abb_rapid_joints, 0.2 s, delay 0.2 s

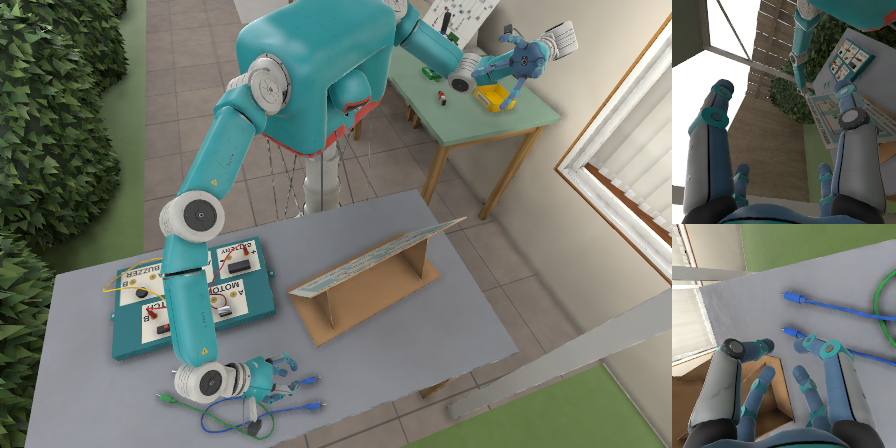R joints 34 77 -78 40 -9 66 -71, 403 -636 74, 43 52 -73, -88 5 -48, 33, tips 0 -23 123, 23 0 123, 0 23 123, -24 0 123. L joints 55 26 -5 87 119 -87 21, 454 89 491, -28 -96 -7, -86 28 -42, 126, tips 0 73 123, 73 0 123, 0 -73 123, -73 0 123. Torso joints 500. Base. Camera 569 -721 880, -34 49 -80, 80 59 3
T_ROB_R: MoveAbsJ [33.9,76.6,-78.1,39.7,-8.6,65.9,-71.3], vmax, fine, tool0;
T_ROB_R: g_MoveTo 33.2;
T_ROB_R: Set_thumb [0.0,-23.4,122.8];
T_ROB_R: Set_index [23.4,0.0,123.2];
T_ROB_R: Set_middle [0.0,23.1,123.2];
T_ROB_R: Set_ring [-23.6,0.0,122.8];
T_ROB_L: MoveAbsJ [54.7,25.9,-4.6,86.7,119.4,-86.7,20.8], vmax, fine, tool0;
T_ROB_L: g_MoveTo 126.1;
T_ROB_L: Set_thumb [0.0,72.7,123.1];
T_ROB_L: Set_index [72.8,0.0,123.1];
T_ROB_L: Set_middle [0.0,-72.8,123.1];
T_ROB_L: Set_ring [-72.8,0.0,123.1];
Set_torso [499.7];
Set_base [0.0,0.0,0.0];

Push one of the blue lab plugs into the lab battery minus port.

T_ROB_R: MoveAbsJ [34.4,73.8,-78.2,37.8,-9.2,65.0,-71.1], vmax, fine, tool0;
T_ROB_R: g_MoveTo 33.4;
T_ROB_R: Set_thumb [0.0,-23.9,123.0];
T_ROB_R: Set_index [23.3,0.0,123.2];
T_ROB_R: Set_middle [0.0,23.6,123.2];
T_ROB_R: Set_ring [-23.9,0.0,122.7];
T_ROB_L: MoveAbsJ [54.7,25.9,-4.6,86.5,119.4,-86.8,20.7], vmax, fine, tool0;
